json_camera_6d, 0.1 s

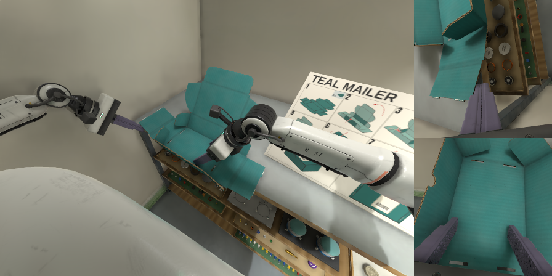R -5 54 514, -45 35 82, 58 -58 57, 90. L -279 -41 579, 50 27 82, -45 89 -2, 0. Base. Head 28 46. Camera 1225, 0 -70 -72
{"right": {"position": [-0.005, 0.054, 0.514], "rotation": [-0.675, -0.735, -0.064, 0.582, -0.583, 0.566], "gripper": 0.090}, "left": {"position": [-0.279, -0.041, 0.579], "rotation": [0.738, 0.362, -0.569, -0.451, 0.892, -0.018], "gripper": 0.000}, "base": [0.000, 0.000, 0.000], "head": [0.497, 0.800]}

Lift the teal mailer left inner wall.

{"right": {"position": [-0.004, 0.063, 0.521], "rotation": [-0.688, -0.724, -0.053, 0.573, -0.586, 0.573], "gripper": 0.090}, "left": {"position": [-0.255, -0.068, 0.544], "rotation": [0.702, 0.305, -0.644, -0.482, 0.869, -0.113], "gripper": 0.005}, "base": [0.000, 0.000, 0.000], "head": [0.497, 0.800]}
